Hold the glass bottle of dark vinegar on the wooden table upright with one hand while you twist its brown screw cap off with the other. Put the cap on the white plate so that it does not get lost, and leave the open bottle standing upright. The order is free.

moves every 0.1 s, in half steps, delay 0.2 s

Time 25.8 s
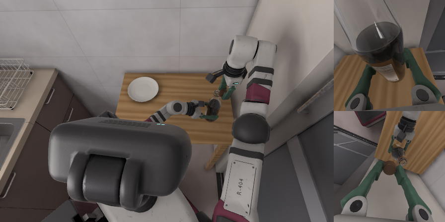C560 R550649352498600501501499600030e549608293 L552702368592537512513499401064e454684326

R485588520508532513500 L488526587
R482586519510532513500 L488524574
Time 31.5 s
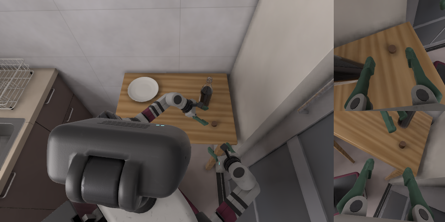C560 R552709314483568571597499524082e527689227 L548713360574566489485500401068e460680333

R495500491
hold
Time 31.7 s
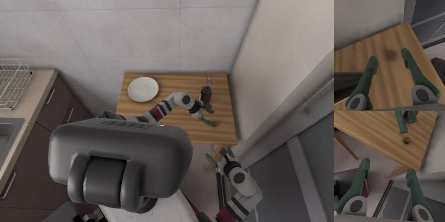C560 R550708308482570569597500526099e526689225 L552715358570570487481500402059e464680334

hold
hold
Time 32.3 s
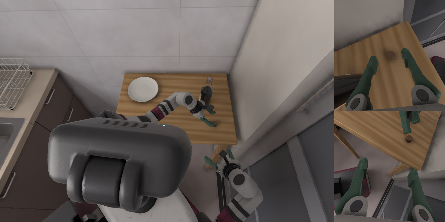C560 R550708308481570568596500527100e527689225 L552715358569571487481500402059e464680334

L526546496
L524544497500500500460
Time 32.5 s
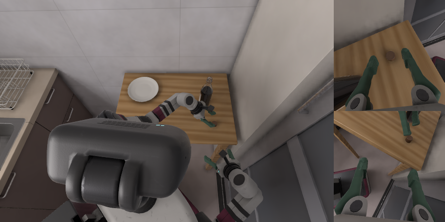C560 R550708308481570568596500527100e527689225 L555719358570571486481500402059e467679333

L518532497502500500460
L510520499502500500460
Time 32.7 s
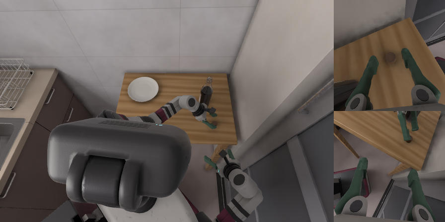C560 R550708308481570568596500526100e527689225 L557724358569571486481500402059e471678333

L504508499
L500502500500500500460
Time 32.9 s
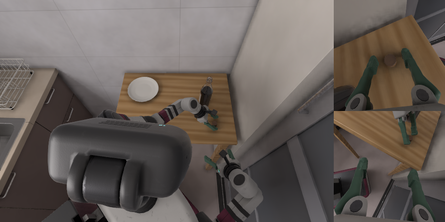C560 R550708308481570569596500526100e527689225 L559728358569571486480500402059e472678333

L500502502500498500460
L500502502500498500460
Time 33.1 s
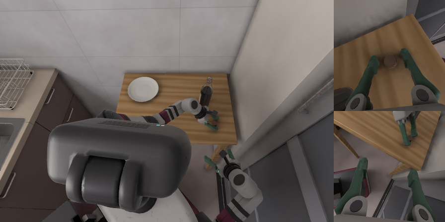C560 R550708308481570569596500526100e527689225 L559728357570570486480500402049e472678333

L500502500500500500464
hold
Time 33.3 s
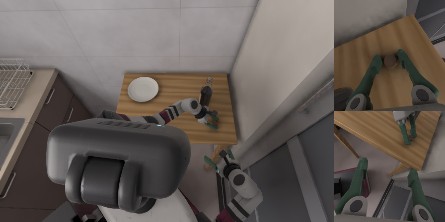C560 R550708308481570569596500526100e527689225 L559728358570570486481500402031e472678333

hold
L498472500500496500500
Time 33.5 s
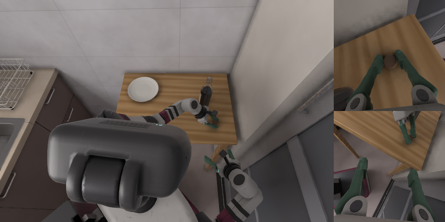C560 R550708308481570569596500527100e527689225 L559728358570570486481500402030e472678333

L494444503500492500500
L476430514500488502500
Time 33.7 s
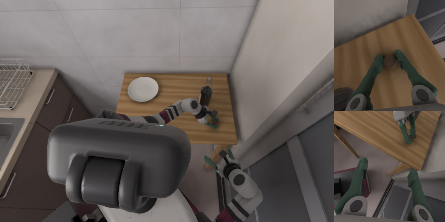C560 R550708308481570569596500526100e527689225 L559727358570571486481500402029e471678333

L452432529500486500500
L429454543498484498500
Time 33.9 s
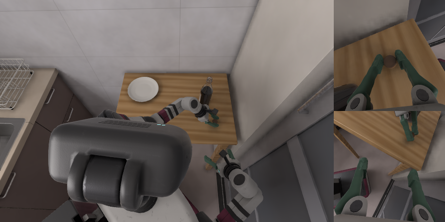C560 R550708308481570569596500527100e527689225 L558720358570571490485500401029e468679333

L415480553498480500500
L409496558500476500500
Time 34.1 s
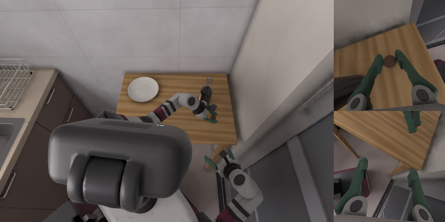C560 R550708308481570569596500527100e527689225 L552713362570571494491501400029e460679335

L409500558500476500500
L409500556500474500500
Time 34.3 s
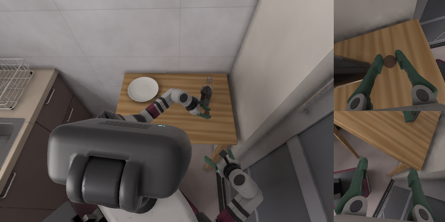C560 R550708308481570569596500527100e527689225 L542712369571571500500500400029e451679337

L407500556500474500500
L407500556502472500500
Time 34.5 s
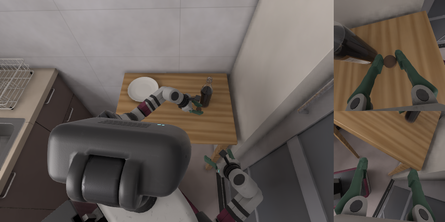C560 R550708308481570569596500527100e527689225 L532712375570571506509500400029e442677338

L407500558502472500500
L407500558500472500500
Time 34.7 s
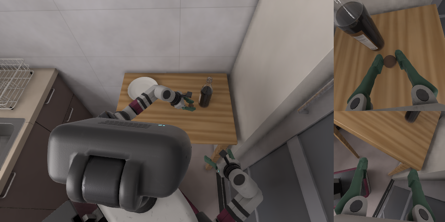C560 R550708308481570569596500527100e527689225 L521712381569571513519500402029e433674339

L407500558500470500500
L409500556502470500500
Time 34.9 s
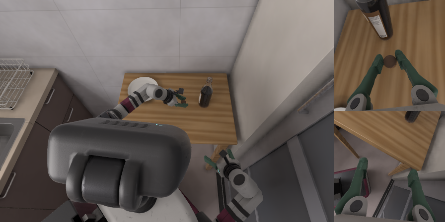C560 R550708308481570569596500527100e527689225 L511711387568571521529500404029e425670340

L407502556502470500500
L407502556500472500500
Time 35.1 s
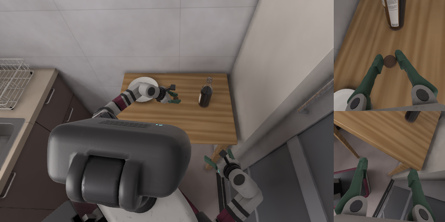C560 R550708308481570569596500527100e527689225 L501711394565571528540500408029e418666340

L407500556500472500500
L407500558502472500500
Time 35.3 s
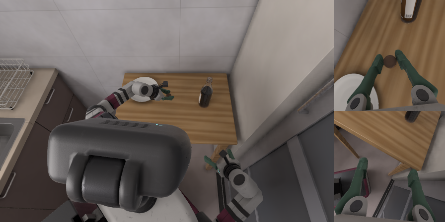C560 R550708308481570569596500527100e527689225 L490712400561571535550499413029e413662341

L405502556502474502500
L405502556502476502500
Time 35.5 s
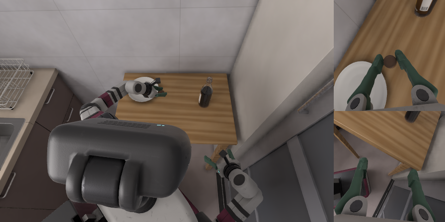C560 R550708308481570569596500527100e527689225 L480711406558571541559499419029e409659341

L409506554500478500500
L420526548500480500500
